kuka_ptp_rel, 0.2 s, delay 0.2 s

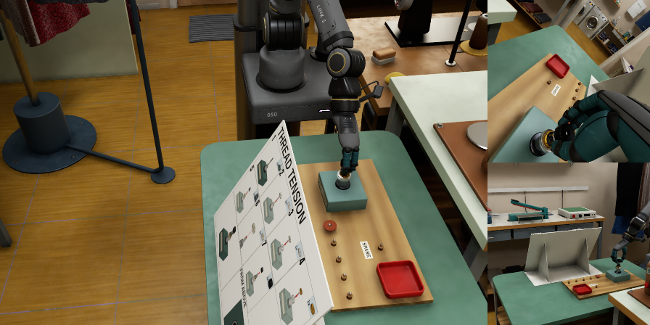R joints 3 12 16 115 -35 25 48, 510 69 115, -4 1 -100, 99 -15 -4, 17, tips 13 24 104, 20 54 105, 5 54 105. Torso joints 491. Base. Camera 1277 -230 840, -74 7 -67, 11 99 -2

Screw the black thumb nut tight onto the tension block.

PTP_REL {A1 -4.35, A2 7.88, A3 -1.99, A4 -11.30, A5 4.57, A6 17.31, A7 15.82}
GRIP(2.5)
